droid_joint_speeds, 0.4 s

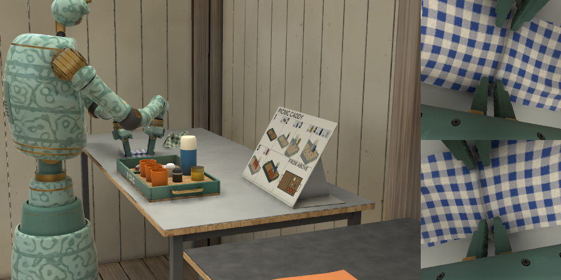R joints 50 -1 -57 72 93 -132 -77, 430 11 16, -20 0 -98, -2 100 0, 11. L joints 45 15 -80 113 75 -127 131, 332 12 15, 20 1 -98, 2 -100 0, 10. Torso joints 339. Base. Camera -257 -2447 556, 36 91 -19, 93 -37 0

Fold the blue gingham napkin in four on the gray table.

[0.00, -0.01, 0.00, -0.01, -0.01, 0.01, -0.01, 0.95, 0.00, 0.00, 0.00, 0.00, 0.01, 0.00, 0.00, 0.95, 0.000, 0.000, 0.000, 0.000]
